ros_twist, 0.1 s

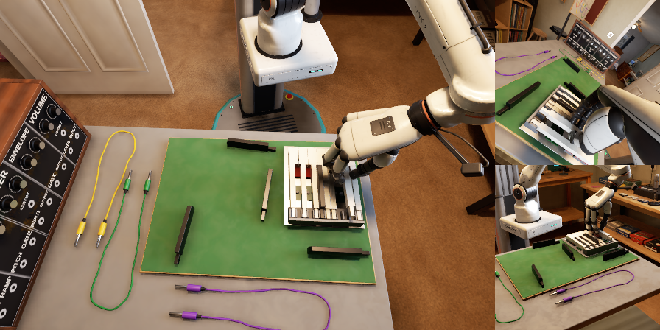R 641 14 944, -2 -3 -100, -22 -97 4, 10, tips 21 51 176, 34 82 178, 9 82 178, -15 61 79, -31 60 72. Camera 894 -259 1545, -47 7 -88, 20 98 -3

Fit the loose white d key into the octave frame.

twist: {linear: {x: 0.000, y: 0.000, z: 0.000}, angular: {x: 0.00, y: 0.00, z: 0.00}}
gripper: {position: 0.000}
thumb: {thumb_x: 0.000, thumb_y: 0.000, thumb_z: 0.000}
index: {index_x: 0.000, index_y: 0.000, index_z: 0.000}
middle: {middle_x: 0.000, middle_y: 0.000, middle_z: 0.000}
ring: {ring_x: 0.000, ring_y: 0.000, ring_z: 0.000}
little: {little_x: 0.000, little_y: 0.000, little_z: 0.000}
